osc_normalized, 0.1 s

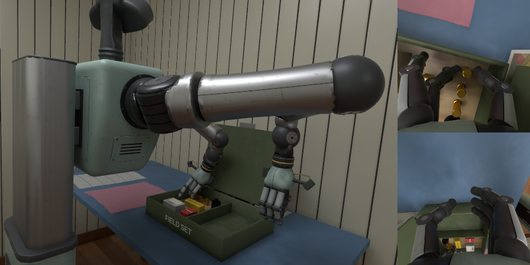R 412 -352 962, 1 1 -100, -100 0 -1, 28, tips 0 -24 145, 23 22 146, 0 22 146, -23 22 147. L 547 138 850, -5 42 -90, 98 17 3, 25, tips 0 29 145, 23 -73 147, 0 -14 147, -23 -29 146. Base. Camera -270 -690 1266, 70 71 -11, 71 -70 7

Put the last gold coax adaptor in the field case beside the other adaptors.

[0.000, 0.000, 0.000, 0.000, 0.000, 0.000, 0.55, 0.000, 0.000, 0.000, 0.000, 0.000, 0.000, 0.000, 0.000, 0.000, 0.000, 0.000, 0.000, 0.000, 0.000, 0.000, 0.000, 0.000, 0.000, 0.58, 0.000, 0.000, 0.000, 0.000, 0.000, 0.000, 0.000, 0.000, 0.000, 0.000, 0.000, 0.000, 0.000, 0.000, 0.000]
